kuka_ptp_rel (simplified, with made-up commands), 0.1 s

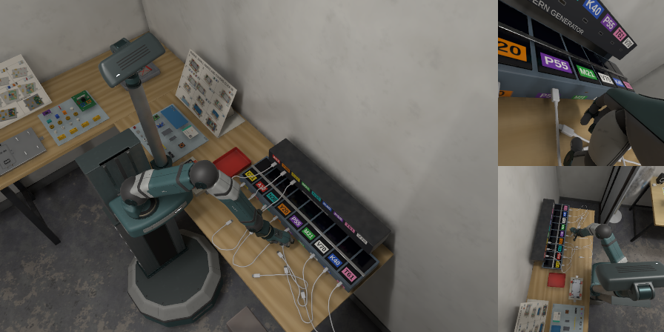R joints -42 53 105 -15 0, 480 394 26, 0 0 -100, 75 67 0, 14, tips 17 26 106, 18 67 108, 7 43 74. Torso joints 711. Base. Camera 997 -148 1703, -46 34 -82, 63 77 -3

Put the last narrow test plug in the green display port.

PTP_REL {A1 -0.04, A2 0.60, A3 -0.53, A4 -0.05, A5 0.03}
GRIP(14.1)
SET_index({index_x 0.0, index_y -1.1, index_z 0.0})
